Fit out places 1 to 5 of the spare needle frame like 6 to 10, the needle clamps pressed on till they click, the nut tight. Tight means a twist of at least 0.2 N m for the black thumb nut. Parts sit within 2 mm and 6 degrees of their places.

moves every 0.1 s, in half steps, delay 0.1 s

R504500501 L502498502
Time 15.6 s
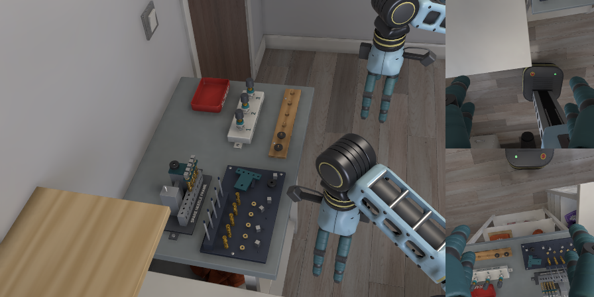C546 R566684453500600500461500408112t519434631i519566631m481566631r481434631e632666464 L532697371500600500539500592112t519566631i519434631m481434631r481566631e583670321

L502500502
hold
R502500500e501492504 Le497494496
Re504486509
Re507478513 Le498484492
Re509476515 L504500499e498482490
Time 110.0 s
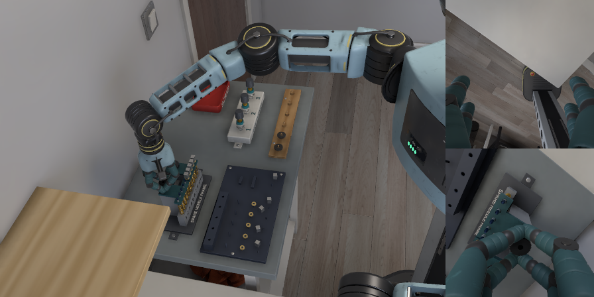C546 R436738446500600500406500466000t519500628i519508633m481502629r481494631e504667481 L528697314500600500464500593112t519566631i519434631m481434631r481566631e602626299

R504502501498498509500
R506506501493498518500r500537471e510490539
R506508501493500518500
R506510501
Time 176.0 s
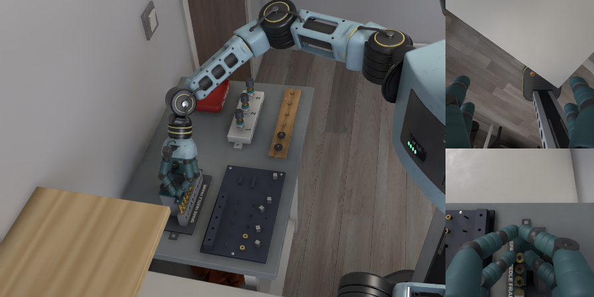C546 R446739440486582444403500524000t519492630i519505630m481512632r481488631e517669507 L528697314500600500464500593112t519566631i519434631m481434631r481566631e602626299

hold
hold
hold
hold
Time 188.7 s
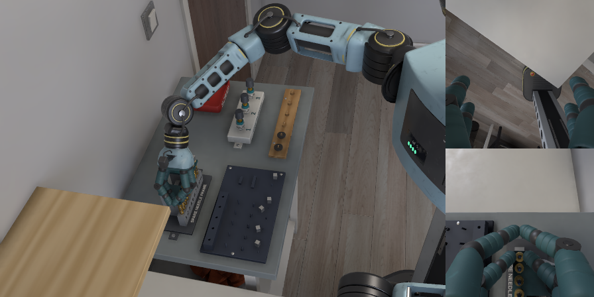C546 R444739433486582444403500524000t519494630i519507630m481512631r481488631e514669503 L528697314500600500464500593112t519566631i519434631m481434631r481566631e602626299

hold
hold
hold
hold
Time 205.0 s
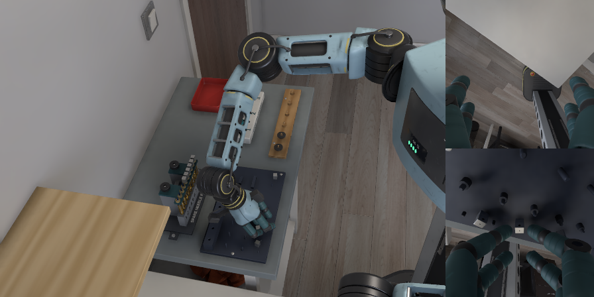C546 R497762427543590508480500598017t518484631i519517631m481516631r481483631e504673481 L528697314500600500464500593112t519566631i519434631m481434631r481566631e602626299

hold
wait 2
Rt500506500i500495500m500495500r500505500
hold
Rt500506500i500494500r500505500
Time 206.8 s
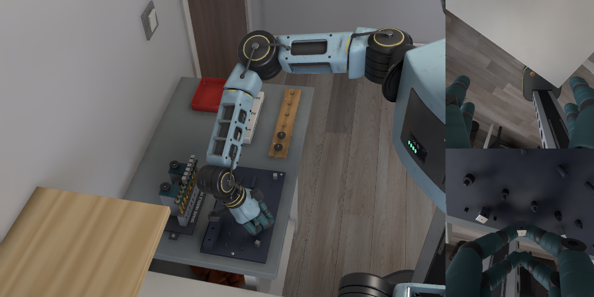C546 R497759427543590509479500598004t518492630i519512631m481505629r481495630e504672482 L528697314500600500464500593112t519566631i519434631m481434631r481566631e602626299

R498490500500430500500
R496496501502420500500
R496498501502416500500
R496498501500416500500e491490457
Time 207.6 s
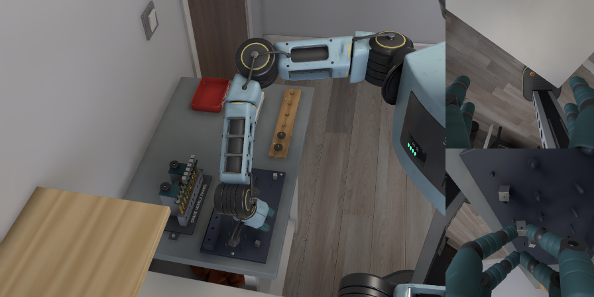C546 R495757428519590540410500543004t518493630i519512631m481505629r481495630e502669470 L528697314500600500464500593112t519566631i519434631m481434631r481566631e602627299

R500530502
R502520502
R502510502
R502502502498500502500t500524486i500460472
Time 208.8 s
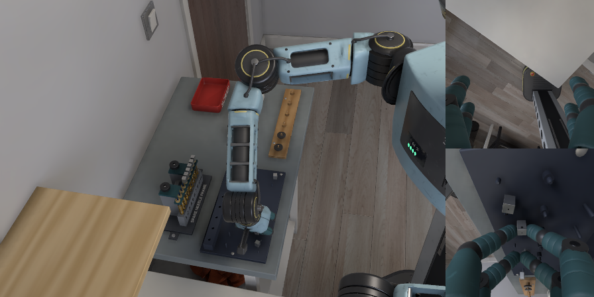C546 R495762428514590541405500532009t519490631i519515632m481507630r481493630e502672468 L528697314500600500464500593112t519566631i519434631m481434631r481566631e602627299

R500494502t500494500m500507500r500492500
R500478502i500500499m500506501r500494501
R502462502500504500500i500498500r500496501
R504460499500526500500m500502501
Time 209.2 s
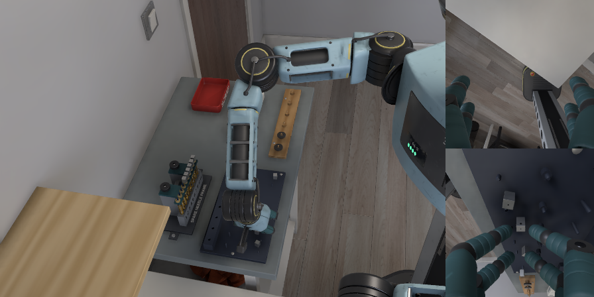C546 R495760428514590541405500533018t518484631i519518631m481514630r481485631e502671468 L528697314500600500464500593112t519566631i519434631m481434631r481566631e602627299

R506466499500552500500
R505482497500576500500m500501500
R505492497500586498500e502506520
R505498497500592498500 Le496494499
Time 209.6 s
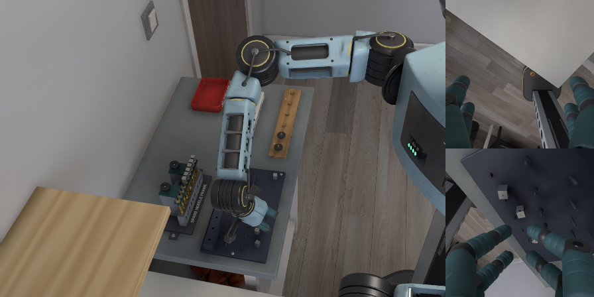C546 R496754427527590534422500562017t518484631i519516631m481516631r481484631e502669472 L528697314500600500464500593112t519566631i519434631m481434631r481566631e602627299

R505498495500592500500
R505500495500592500500
R505500493500592500500
R503500493500592500500
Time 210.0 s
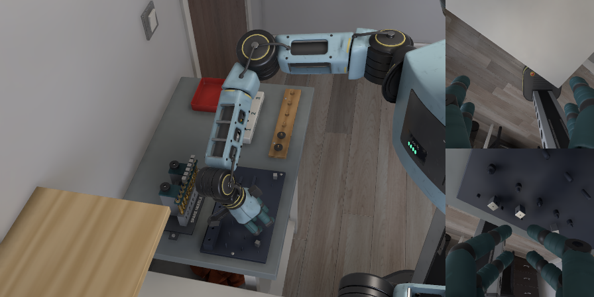C546 R497755425542590514468500595017t518484631i519516631m481516631r481484631e503669478 L528697314500600500464500593112t519566631i519434631m481434631r481566631e602626299

R501500494500590500500
R501510496500578500500
R499516496500562500500
R502514498500538500500
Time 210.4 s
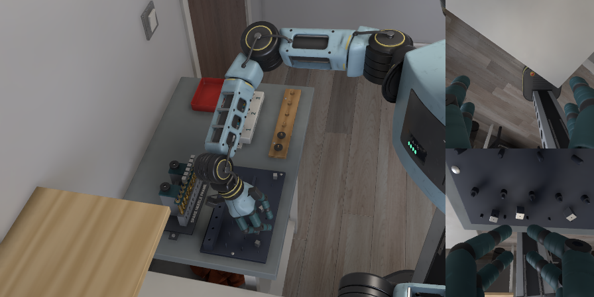C546 R497756423543590491521500598017t519484631i519516631m481516631r481484631e506670487 L528697314500600500464500593112t519566631i519434631m481434631r481566631e602626299

hold
hold
hold
R502510502
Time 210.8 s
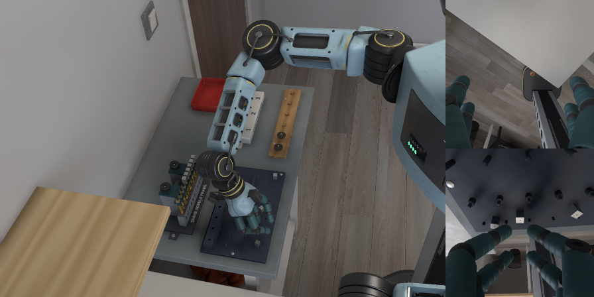C546 R496757423542590486532500595017t518484631i519516631m481516631r481484631e507671490 L528697314500600500464500593112t519566631i519434631m481434631r481566631e602626299

R504522501500502500500
R504528501
R502524502
R502514502
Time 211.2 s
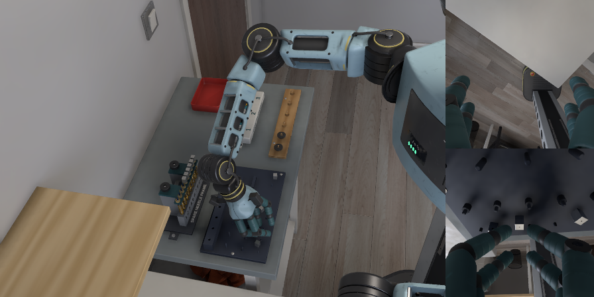C546 R497761423542590486533500594017t518484631i519516631m481516631r481484631e507673489 L528697314500600500464500593112t519566631i519434631m481434631r481566631e602626299

R502506502
hold
hold
Rt500504500i500496500m500496500r500505500
hold
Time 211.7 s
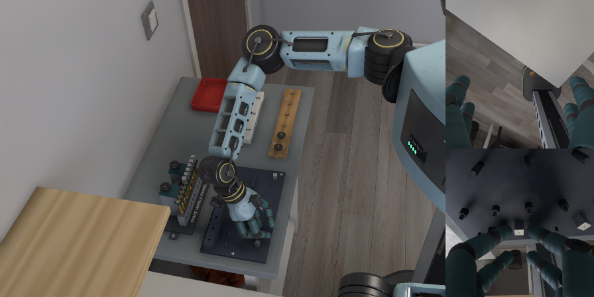C546 R497762423542590486533500594016t518484631i519516631m481516631r481484631e506674488 L528697314500600500464500593112t519566631i519434631m481434631r481566631e602626299

Ri500496500m500496500r500505500
Rt500504500i500496500m500496500r500505500
Ri500496500m500496500r500505500
Rt500499500i500501500m500496500r500505500
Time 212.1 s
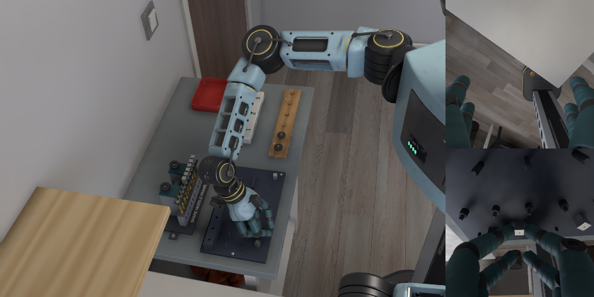C546 R497762423541590486533500594008t518488631i519512631m481511631r481490631e506674488 L528697314500600500464500593112t519566631i519434631m481434631r481566631e602626299

Rm500496500r500505500
Rm500496500
Rt500504498i500492497m500494497r500506497
Rt500514494i500477489m500480489r500521488
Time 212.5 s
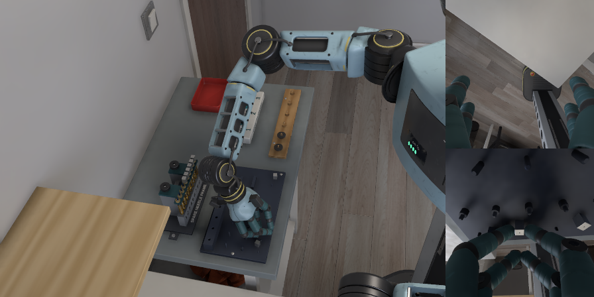C546 R497762423541590486533500594010t519487631i519513631m481508631r481494632e506674488 L528697314500600500464500593112t519566631i519434631m481434631r481566631e602626299

Rt500523488i500466479m500468478r500532476
Rt500525486i500465475m500466474r500535472
R502496502t500524486
R502484502i500465475
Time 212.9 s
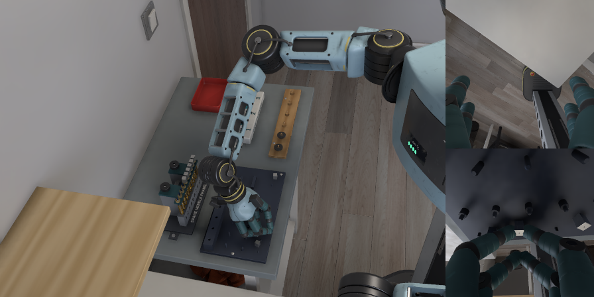C546 R497762423541590486533500594004t519490629i519510630m481506630r481496630e506674488 L528697314500600500464500593112t519566631i519434631m481434631r481566631e602626299

R498468502500496500500t500523487
R484454511500482500500
R467446521500462500500
R447444533500440500500
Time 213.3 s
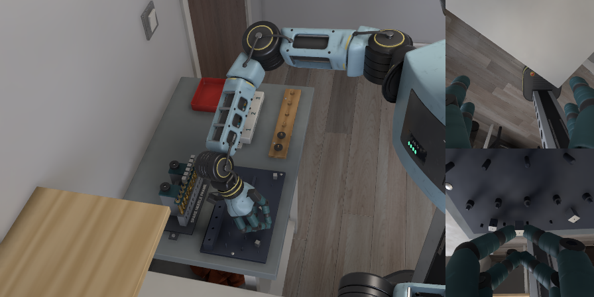C546 R495756424542590488527500596004t519490629i519510630m481506630r481496630e507672489 L528697314500600500464500593112t519566631i519434631m481434631r481566631e602626299

R435448541500424500500
R426450547500418500500
R424450548500414500500e484480450
R422450548500414500500e486478450
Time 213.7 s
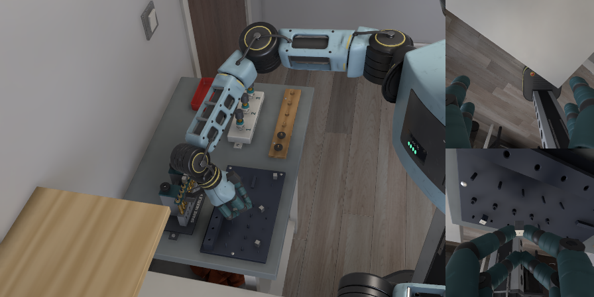C546 R483747432543590508482500598004t519490629i519510630m481506630r481496630e505669484 L528697314500600500464500593112t519566631i519434631m481434631r481566631e602626299

R422448548502414500500
R420448548502414500500
R420452548502412502500
R418460547502412502500
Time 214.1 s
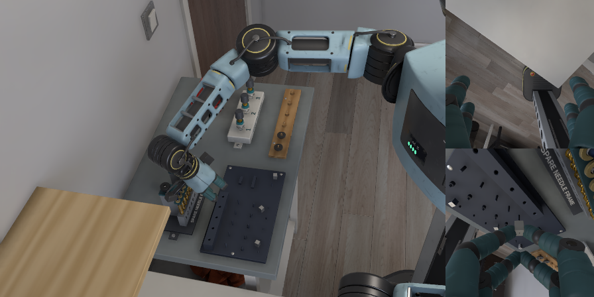C546 R468738441534590528434501575004t519490629i519510630m481506630r481496630e503665477 L528697314500600500464500593112t519566631i519434631m481434631r481566631e602626299

R415472545502414502500
R422484540500426500500
R437494531500440502500
R461500520500462502500
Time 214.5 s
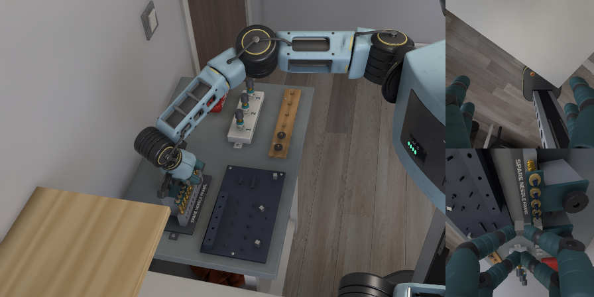C546 R453733449516590541406501535004t518490629i519510630m481506630r481496630e502663473 L528697314500600500464500593112t519566631i519434631m481434631r481566631e602626299

hold
hold
hold
hold
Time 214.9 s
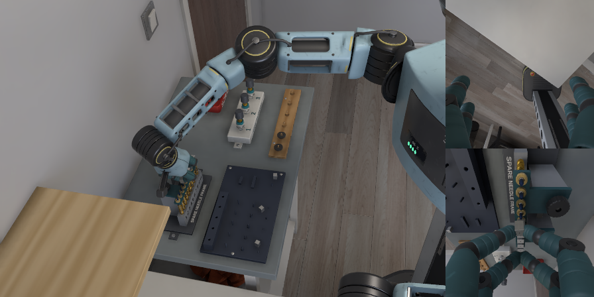C546 R449734450511590543403500524004t519490629i519510630m481506630r481496630e502663472 L528697314500600500464500593112t519566631i519434631m481434631r481566631e602626299

hold
R500508502
R499516504
R501520504
R501518504
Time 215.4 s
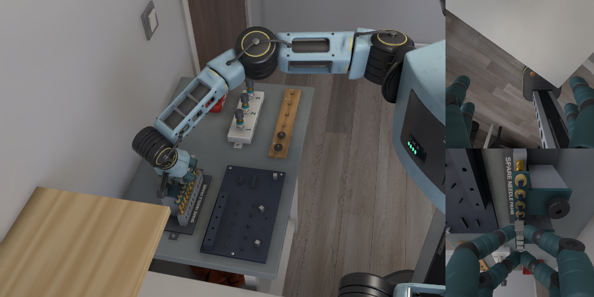C546 R449735451511590543403500524004t519490629i519510630m481506630r481496630e502664472 L528697314500600500464500593112t519566631i519434631m481434631r481566631e602626299

R502518502
R502516502
R502514502
R502516502
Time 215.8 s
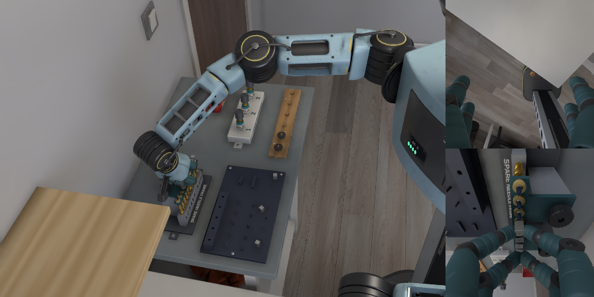C546 R449738451511590543403500524004t518490629i519510630m481506630r481496630e502665471 L528697314500600500464500593112t519566631i519434631m481434631r481566631e602626299

hold
hold
hold
hold
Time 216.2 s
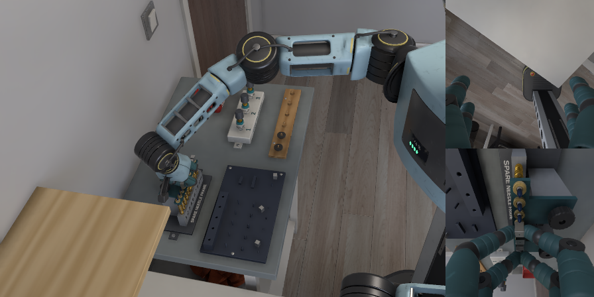C546 R449739451510590542403500524004t518490629i519510630m481506630r481496630e502666471 L529697314500600500464500593112t519566631i519434631m481434631r481566631e602626299

R503502504
R503492504
R503482504
R502474502
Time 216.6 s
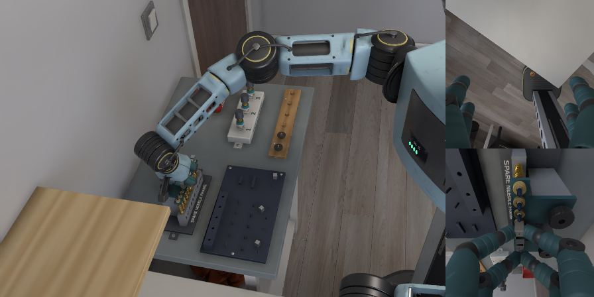C546 R449738451510590542403500524004t518490629i519510630m481506630r481496630e502666471 L528697314500600500464500593112t519566631i519434631m481434631r481566631e602626299

R504476501
hold
hold
hold
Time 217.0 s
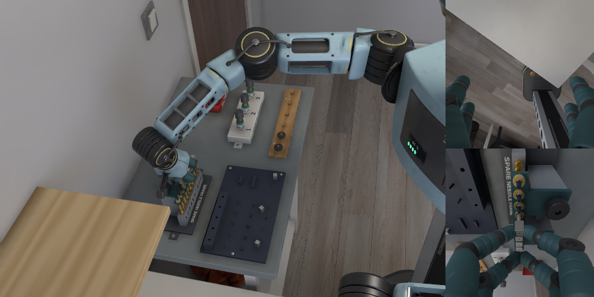C546 R449735451510590542403500524004t519490629i519510630m481506630r481496630e502664472 L528697314500600500464500593112t519566631i519434631m481434631r481566631e602626299

hold
hold
hold
R504498501
hold
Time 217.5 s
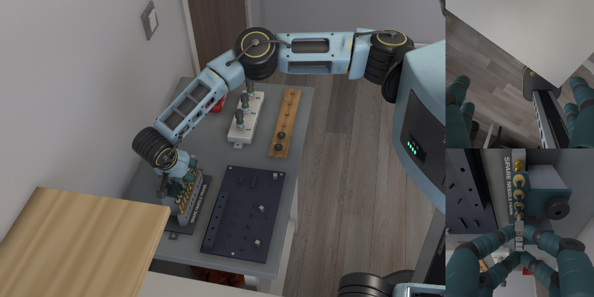C546 R449735451510590543403500524004t519490629i519510630m481506630r481496630e502664472 L528697314500600500464500593112t519566631i519434631m481434631r481566631e602626299

hold
hold
hold
Rt500522488i500464474
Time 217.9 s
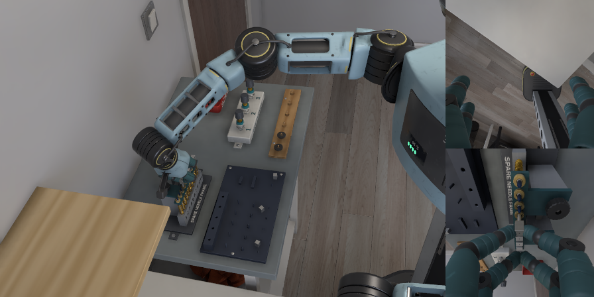C546 R449735451510590543403500524004t519490629i519510630m481506630r481496630e502664472 L528697314500600500464500593112t519566631i519434631m481434631r481566631e602626299

R504500501t500520490i500467478m500470478r500531477
R504506501t500516493i500473483m500475484r500525483
R504514501t500513495i500477487m500479488r500521487
R504518501t500511496i500480490m500482490r500518489
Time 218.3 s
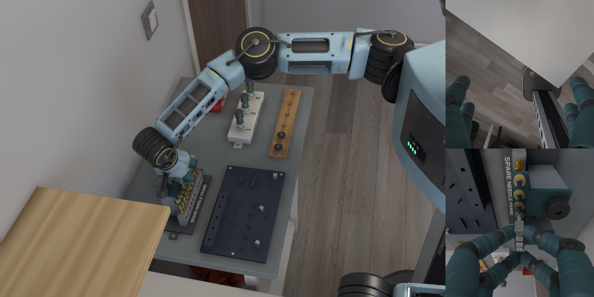C546 R449735451510590543403500524004t519490630i519510630m481506630r481496630e502664472 L528697314500600500464500593112t519566631i519434631m481434631r481566631e602626299

R504518501t500509496i500483491m500485492r500516491
Rt500508497i500485492m500487493r500514492
R505504503t500507497i500486493m500488494r500513493
Ri500486494m500488494r500512494
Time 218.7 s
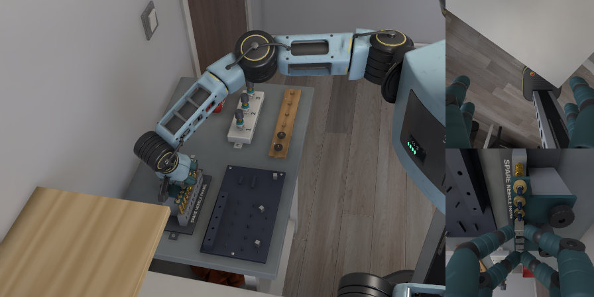C546 R449738451511590543403500524005t519489630i519510630m481506630r481496630e502665472 L528697314500600500464500593112t519566631i519434631m481434631r481566631e602626299

Rt500506498i500487494m500489495
Rt500505498r500511494
Rm500490495
Ri500488495r500510495
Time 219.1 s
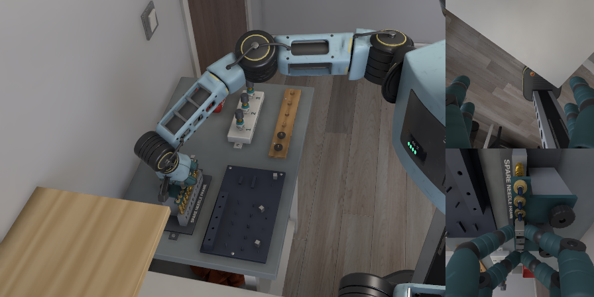C546 R449738451510590542403500524006t519489630i519511630m481507630r481495630e502665472 L528697314500600500464500593112t519566631i519434631m481434631r481566631e602626299

Rt500504499i500490496m500492496r500509496
Rt500502499i500496498m500496498r500504498
Rt500499500i500501500m500501500r500499500
R504498501t500497500i500503500m500503500r500497500
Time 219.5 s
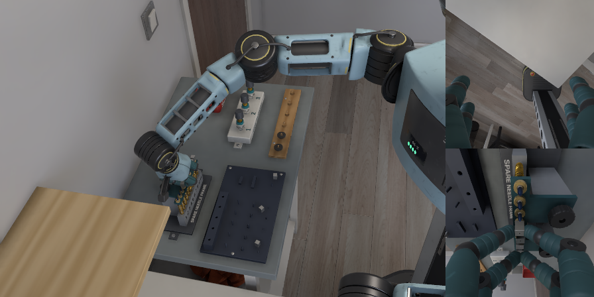C546 R449738451510590542403500524006t519489630i519511630m481507630r481495631e502665472 L528697314500600500464500593112t519566631i519434631m481434631r481566631e602626299

Rt500495500i500504500m500504500r500496500
R502496502t500497500
R502494502t500500499
R502478502t500500501m500505500r500493500
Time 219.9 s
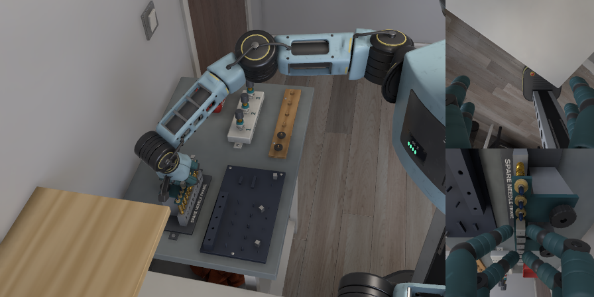C546 R449738451511590543403500524014t519485630i519515631m481511630r481491631e502665472 L528697314500600500464500593112t519566631i519434631m481434631r481566631e602626299

R504458499
R524448487500504500500t500499501e501468504
R549450468500508500500r500497500
R579474448500514500500t500499500
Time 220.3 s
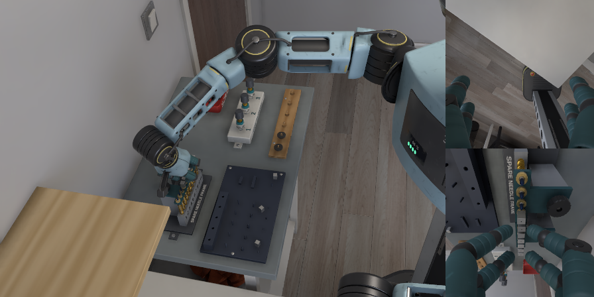C546 R450733450510590542403500524015t519485631i519516631m481515631r481485631e502662473 L528697314500600500464500593112t519566631i519434631m481434631r481566631e602626299

R599502434500518500500m500501500
R608532426500522498500
R606554426500522498500
R604568428500522498500
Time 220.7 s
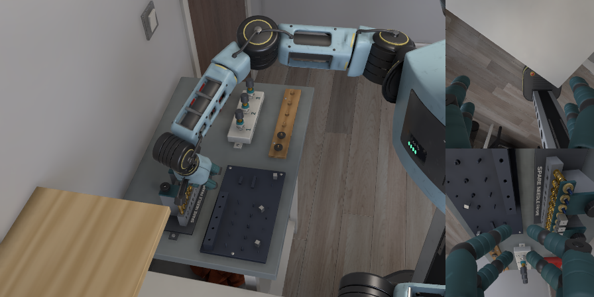C546 R465731439514590541406499533016t519484631i519516631m481516631r481484631e503659475 L528697314500600500464500593112t519566631i519434631m481434631r481566631e602626299

R603574431500522498500
R605574430500522498500
R603574431498522498500
R583572445498518498500
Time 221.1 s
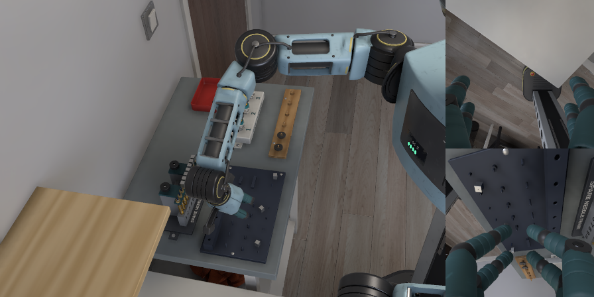C546 R484744427520590540411499546016t519484631i519516631m481516631r481484631e502665469 L528697314500600500464500593112t519566631i519434631m481434631r481566631e602626299

R556568462498512498500e501532463
R529548482e501522473 Le496500501
hold
R504508501
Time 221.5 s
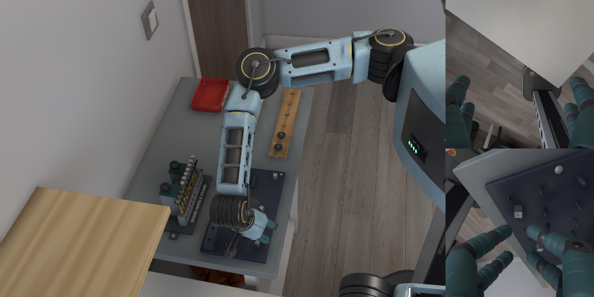C546 R495756418524590538415500553016t519484631i519516631m481516631r481484631e501671463 L528697314500600500464500593112t519566631i519434631m481434631r481566631e602625299

hold
hold
hold
hold
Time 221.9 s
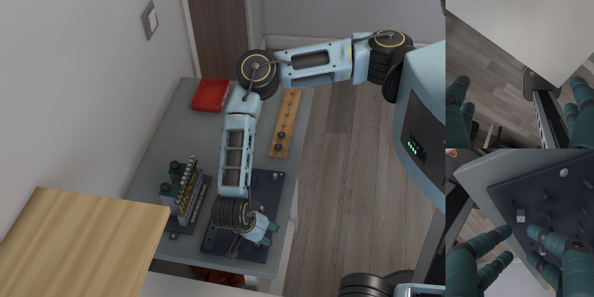C546 R495757418524590537415501553016t519484631i519516631m481516631r481484631e501671463 L528697314500600500464500593112t519566631i519434631m481434631r481566631e602626299

hold
R500500502
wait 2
R500510502
R498520502
R500526502
R500524500
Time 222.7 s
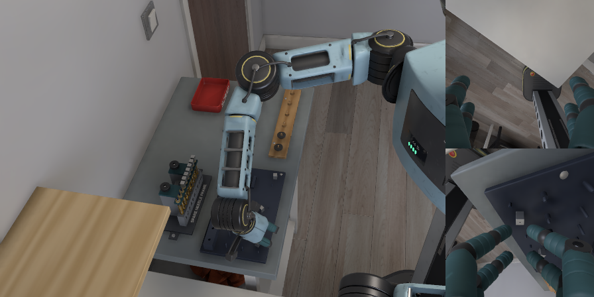C546 R495759418524590537415501553016t519484631i519516631m481516631r481484631e502672462 L528697314500600500464500593112t519566631i519434631m481434631r481566631e602626299

hold
R502506502
hold
hold
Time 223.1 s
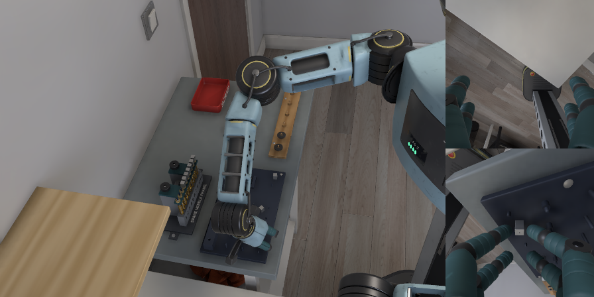C546 R495762418524590537415501553016t519484631i519516631m481516631r481484631e502674461 L528697314500600500464500593112t519566631i519434631m481434631r481566631e602626299

hold
Rt500505500i500496500m500496500r500504500
hold
Rt500505500r500504500
